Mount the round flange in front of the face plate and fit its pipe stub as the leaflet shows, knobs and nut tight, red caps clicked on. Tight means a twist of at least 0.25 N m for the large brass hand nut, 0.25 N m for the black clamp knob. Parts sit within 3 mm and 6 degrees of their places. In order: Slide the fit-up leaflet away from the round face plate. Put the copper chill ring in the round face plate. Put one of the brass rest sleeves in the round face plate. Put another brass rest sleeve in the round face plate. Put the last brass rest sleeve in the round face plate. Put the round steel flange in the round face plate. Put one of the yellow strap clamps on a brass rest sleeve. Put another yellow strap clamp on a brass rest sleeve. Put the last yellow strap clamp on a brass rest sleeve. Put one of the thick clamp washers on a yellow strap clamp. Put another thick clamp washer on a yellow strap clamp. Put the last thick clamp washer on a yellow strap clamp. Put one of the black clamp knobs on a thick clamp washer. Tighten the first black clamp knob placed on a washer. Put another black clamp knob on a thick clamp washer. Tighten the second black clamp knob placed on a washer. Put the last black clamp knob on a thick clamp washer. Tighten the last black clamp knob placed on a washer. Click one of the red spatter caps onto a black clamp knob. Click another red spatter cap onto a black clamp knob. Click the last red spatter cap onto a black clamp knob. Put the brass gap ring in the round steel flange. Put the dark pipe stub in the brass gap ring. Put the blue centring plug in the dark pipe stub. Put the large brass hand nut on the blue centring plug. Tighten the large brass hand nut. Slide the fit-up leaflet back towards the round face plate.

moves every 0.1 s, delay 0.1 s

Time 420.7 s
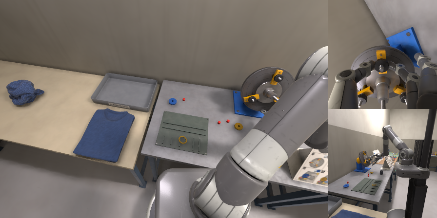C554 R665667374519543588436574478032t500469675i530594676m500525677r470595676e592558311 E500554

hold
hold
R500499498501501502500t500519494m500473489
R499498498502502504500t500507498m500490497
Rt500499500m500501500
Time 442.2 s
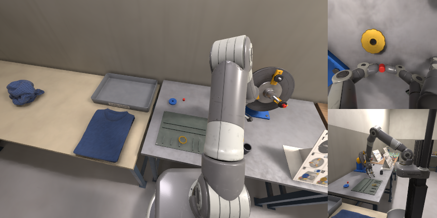C554 R604711374500600500420500440013t500479657i530622659m500516659r470623658e548568340 E500554

Rt500507497i500492506m500490495r500492506
Ri500492506r500492506
Ri500492506r500492506
Rt500506498i500492505r500493505
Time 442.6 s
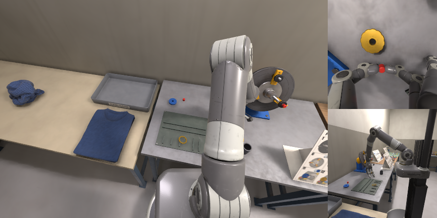C554 R604711374499600499420499440011t500481657i530615665m500515659r470615665e548568341 E500554

R501500501i500492505m500489495
R501492501i500492505
R502481499502500498500i500492505
R504470493507499497500i500492505
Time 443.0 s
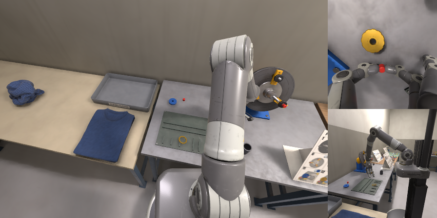C554 R604708374500600500420499440011t500481657i530607670m500515659r470606671e547565338 E500554

R507464487513498497500i500492505
R510468486515498497500i500492504r500503498
R510476488515497496500
R509480490515497496500e522473461
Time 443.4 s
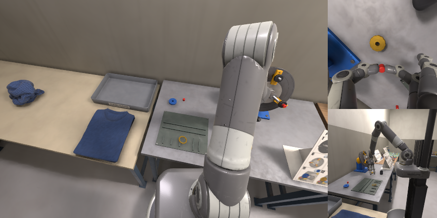C554 R607695371503599516422512439011t500481657i530599675m500515659r470605672e551551326 E500554

R509481490515497497500i500498501e521478463
R509483492514497497500e519483467
R509485494513498496500e517487472
R507487496513498496500
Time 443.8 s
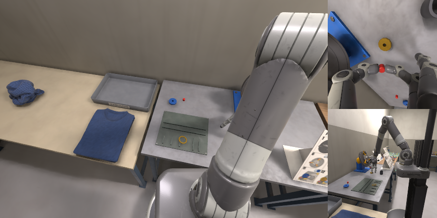C554 R611686367508591540426532441011t500481657i530595676m500515659r470605672e562539307 E500554

R507487497513498497500
R509487497512498497500e502497493
R510484499515497495500e498499499
R511479502520496493500e502501501
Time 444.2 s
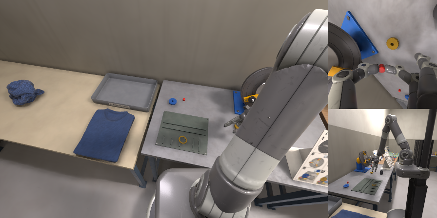C554 R615680366512582557430547446011t500481657i530595677m500515659r470605672e563538303 E500554

R514474504523497492500e512503499
R516473508524497492500e520506499
R515473513523497492500e521509504
R511479516518498494500e518510508
